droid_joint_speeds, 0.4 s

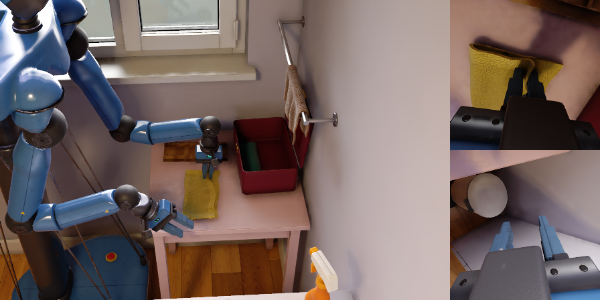R joints -3 -28 134 -3 -59 -87, 424 -205 108, 74 0 -67, 67 1 74, 42. L joints -10 15 89 1 -108 101, 504 134 19, -7 -1 -100, 100 1 -7, 12. Torso joints 607. Base. Camera 495 -1392 1468, 4 75 -66, 100 -5 0

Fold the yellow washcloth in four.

[0.00, 0.00, 0.00, 0.00, 0.00, 0.00, 0.55, -0.01, -0.01, 0.01, -0.02, -0.01, 0.01, 0.94, 0.000, 0.000, 0.000, 0.000]
